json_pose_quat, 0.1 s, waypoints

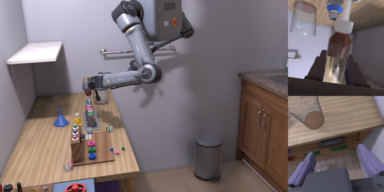R 404 -240 173, 48 43 -77, 67 -74 0, 94. L 368 228 211, 82 -44 -35, 49 87 6, 39. Base. Camera -899 1491 717, 53 -79 -31, -84 -55 -3
{"right": {"position": [0.404, -0.240, 0.173], "rotation": [0.122, -0.877, -0.337, -0.320], "gripper": 0.094}, "left": {"position": [0.368, 0.228, 0.211], "rotation": [0.557, 0.228, 0.790, -0.121], "gripper": 0.039}, "base": [0.000, 0.000, 0.000]}

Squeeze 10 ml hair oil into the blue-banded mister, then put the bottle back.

{"right": {"rotation": [0.124, -0.878, -0.334, -0.320]}, "left": {"position": [0.375, 0.221, 0.233], "rotation": [0.558, 0.229, 0.788, -0.120], "gripper": 0.036}, "base": [0.000, 0.000, 0.001]}
